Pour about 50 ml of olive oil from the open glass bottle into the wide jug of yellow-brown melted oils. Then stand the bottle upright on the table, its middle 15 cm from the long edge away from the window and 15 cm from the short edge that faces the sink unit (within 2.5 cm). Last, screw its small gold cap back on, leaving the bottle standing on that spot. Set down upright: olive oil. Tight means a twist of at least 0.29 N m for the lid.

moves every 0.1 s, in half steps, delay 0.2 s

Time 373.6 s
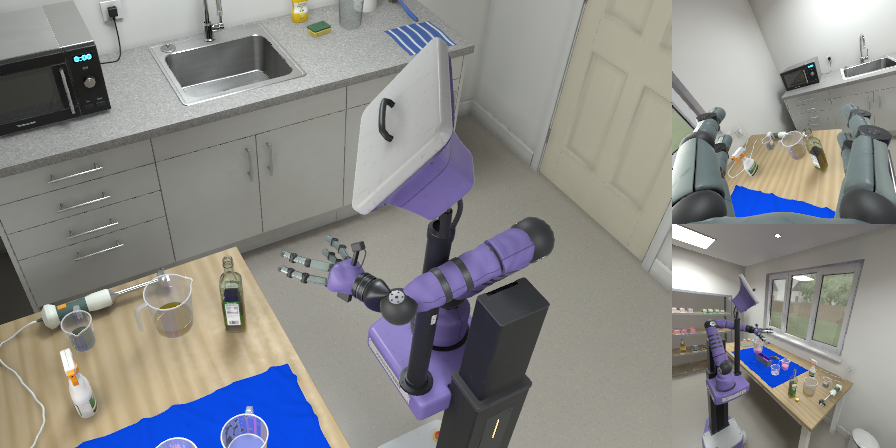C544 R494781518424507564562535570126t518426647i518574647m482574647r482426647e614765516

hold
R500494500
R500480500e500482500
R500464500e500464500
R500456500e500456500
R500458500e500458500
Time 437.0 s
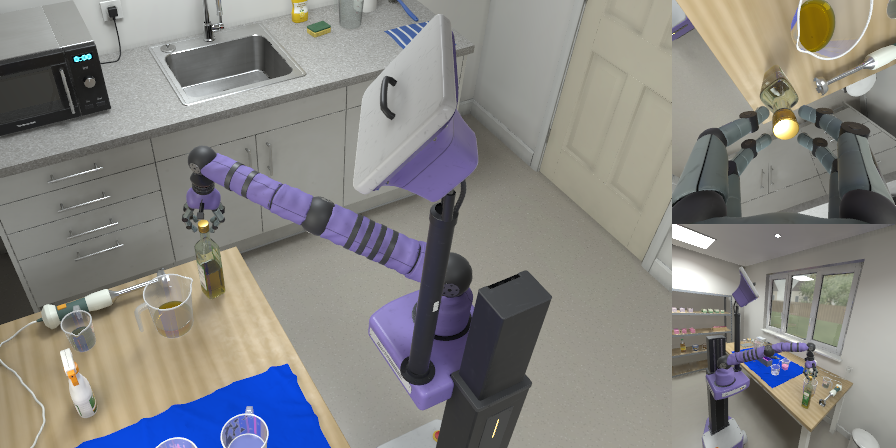C544 R416843606488599508401488489032t518476647i518524646m482524647r482476647e498800570

R500500500511414495500
R501500498512414496500
R501500498512414496500
R501500498512414496500e498502496
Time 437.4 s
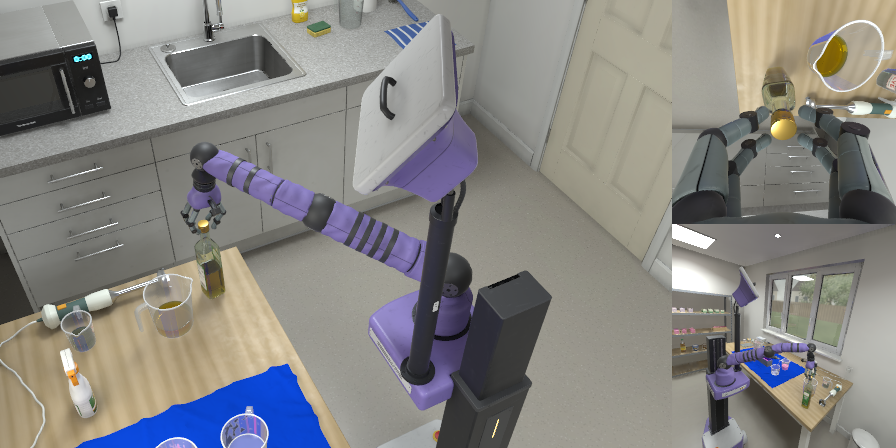C544 R415843606487599504422492437032t518476647i518524646m482524647r482476647e499800574

R501500503512414496500
R500500500512414496500
R500500500512414496500
R500500500509418497500
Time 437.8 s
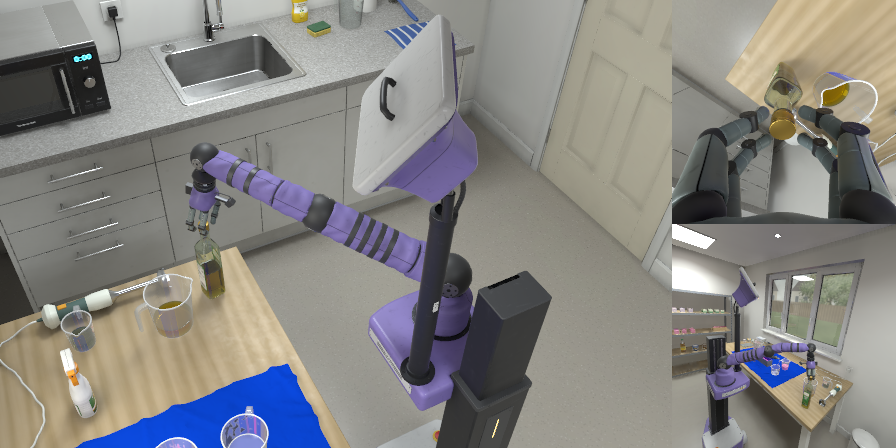C544 R416843606487599505478501402032t518476647i518524646m482524647r482476647e499800573

R500498500502438501500
R501498503492462504500
R502498501489472505500
R502500504489476505500
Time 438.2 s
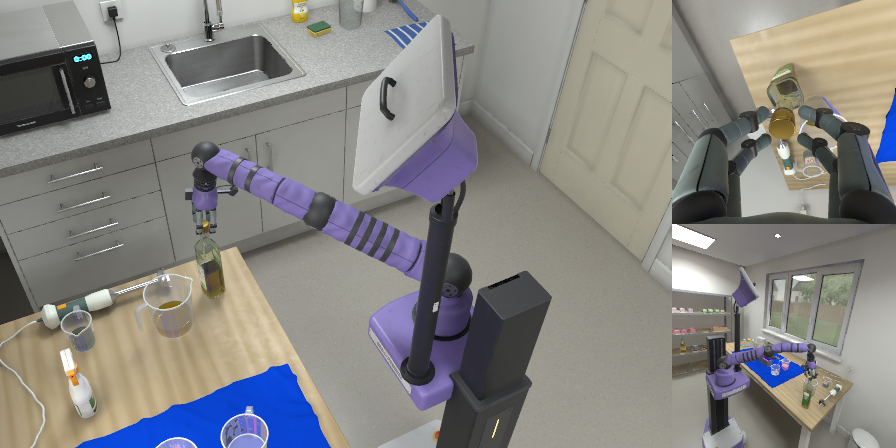C544 R416843606485599501531505405032t518476647i518524646m482524647r482476647e499800574

R501500503493486503500
R502500501
hold
hold
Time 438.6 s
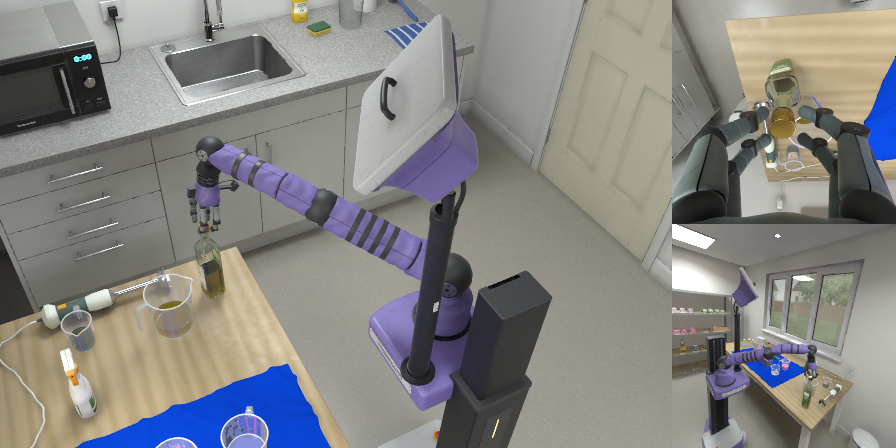C544 R416843607483598493544501410032t518476647i518524646m482524647r482476647e500801579

hold
hold
R499500502
R499502504499500502500t500503500i500498500m500497500r500503500
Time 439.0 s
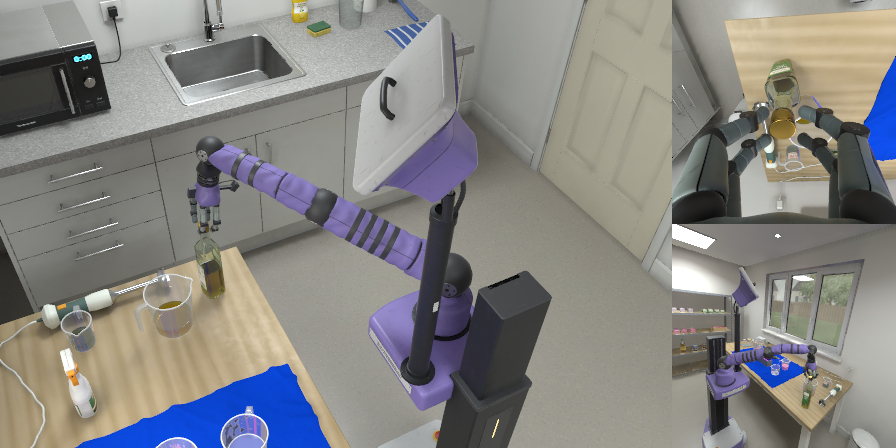C544 R416843607483598493544501410032t518476647i518524646m482524647r482476647e500800579

Rt500505500i500495500m500494500r500505500
Rt500505500
Rt500505500i500495500m500494500r500505500
Rt500505500i500495500m500494500r500505500
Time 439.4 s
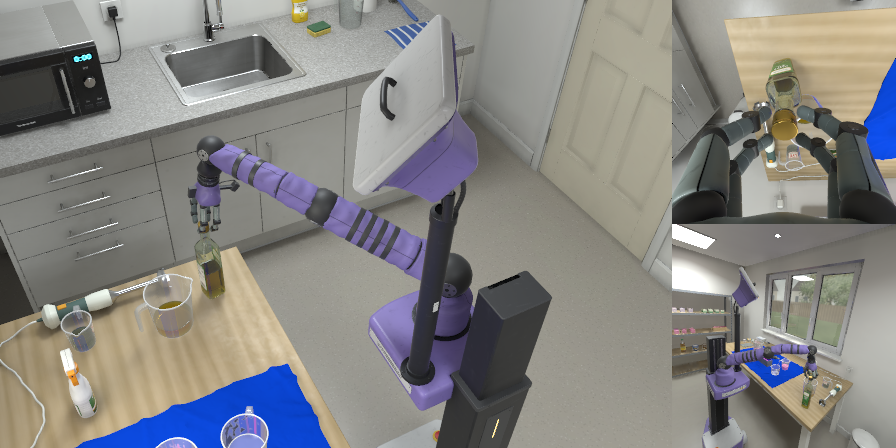C544 R416843607483598492544500410025t518480647i518521646m482520647r482479647e501800579

Rt500505500i500495500m500494500r500505500
Rt500505500i500495500m500499500r500505500
Rt500505500i500495500r500501500
Rt500506500i500495500m500500499
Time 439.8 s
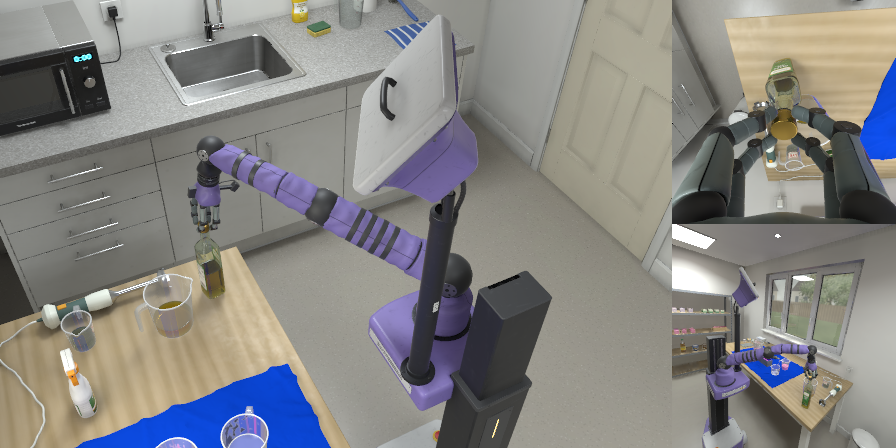C544 R416843607483598492544501410014t518486647i518516646m482516647r482484647e501800579

Rt500506500i500495500
Rt500506500i500495500
Rt500506499i500494499
Ri500493500
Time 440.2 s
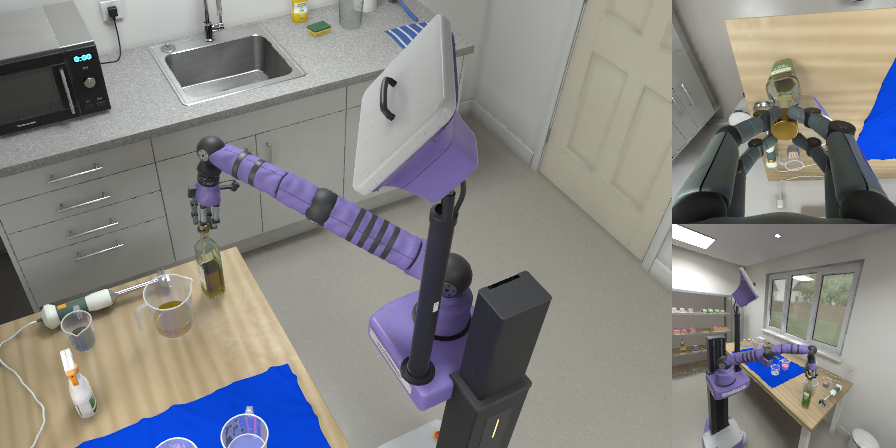C544 R416843607483598492544501410005t518491648i518512647m482517647r482484647e501800579

Rt500504498i500495499r500501499
Rt500509496i500489495m500489496r500511496
Rt500515492i500481489m500480491r500520491
R500500500t500519490i500475485m500474488r500526488
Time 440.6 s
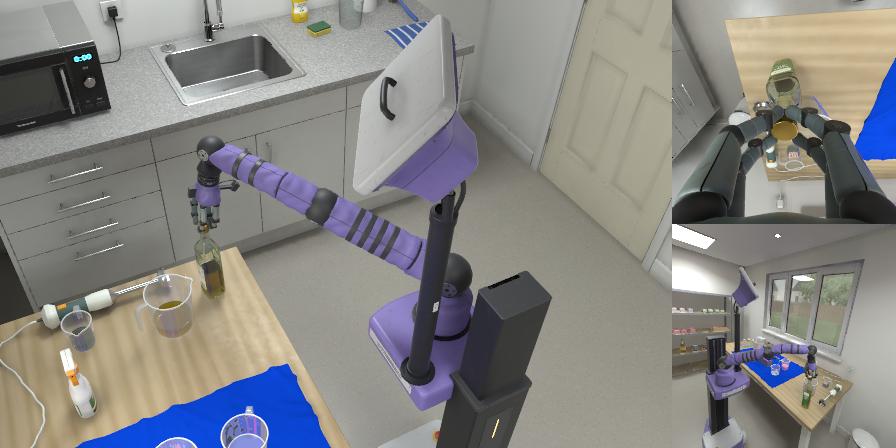C544 R416843607483598492544501410001t519493648i518510648m482517647r482484647e501800579

R500502500500502500500t499515492i500479488m500479490r500522490
R498506499500504500500t499510495i500483491m500484493r500518492
R497512501500506500500i500484492
R496516502500510500500t499508496i500481491m500483492r500521491
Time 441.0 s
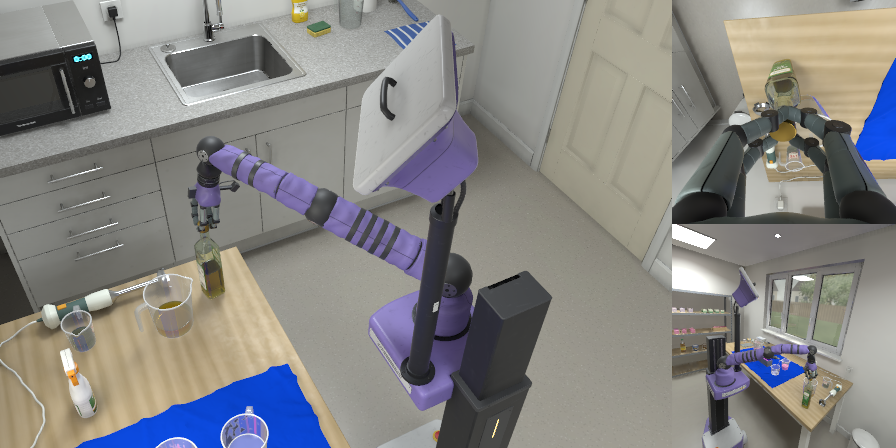C544 R416844607483598492543500410000t520500644i518508646m482513646r482485646e500800579

R496520502500514500500t499510495i500479489m500480491r500523490
R496524502499518497500t499511493i500477487m500478489r500525488
R496528502499522497500m500478490e494504477
R498530503498526499500t498511494
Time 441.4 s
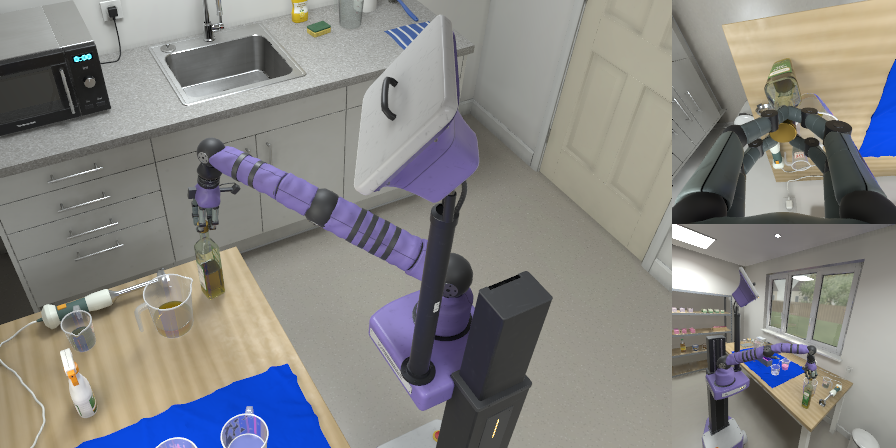C544 R416844607482598494535501406000t520500644i518508646m482513645r482485646e500799576

R499530502498530499500i500477488r500523490
R498530503499532497500
R497532501499534497500
R497532501499538497500
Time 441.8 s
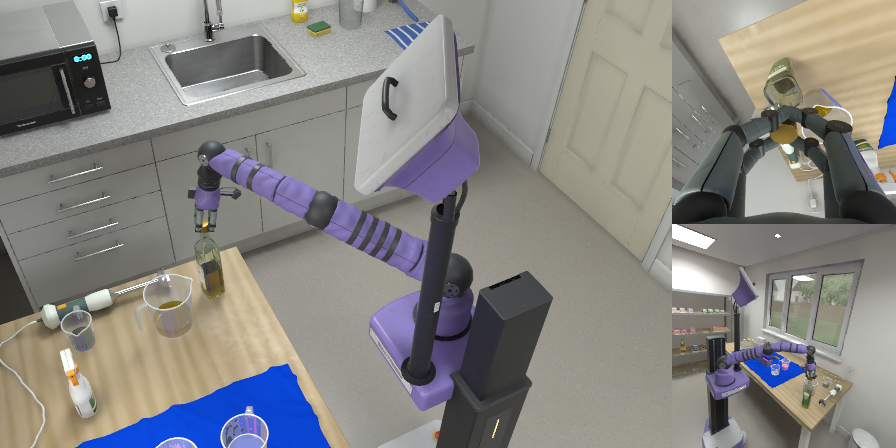C544 R416845607481598497516500401000t520501643i518508646m482512645r482487645e500797572

R499530502499538497500
R496532502499538497500
R497530501499538497500
R497530501498538499500
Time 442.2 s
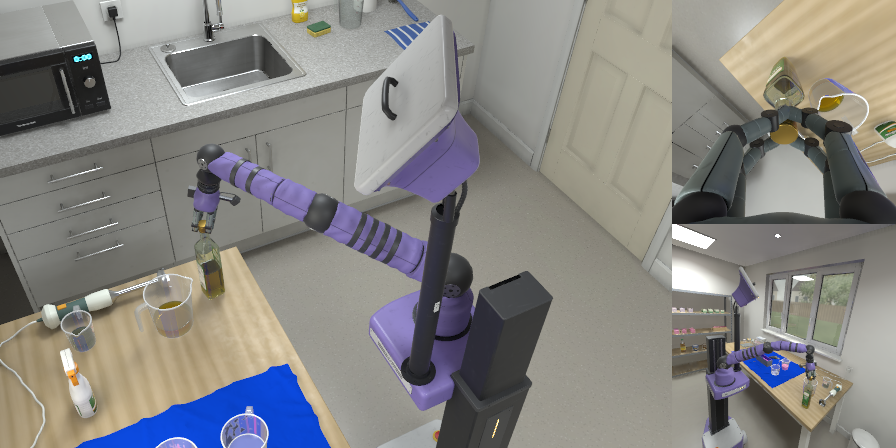C544 R415845607481598502489500401000t520501643i518508646m482512645r482488644e500795567

R497530501498540499500
R497530501499540497500
R496530502499540497500
R496530502498540499500
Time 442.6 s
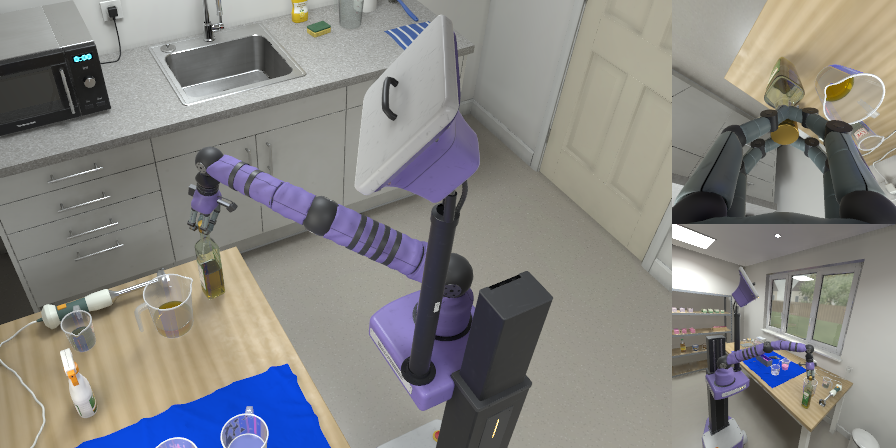C544 R416845607482598507462500408000t520500644i518509646m482513645r482489644e500795565

R496530502498540499500
R497530501499538497500
R496530502501526498500
hold
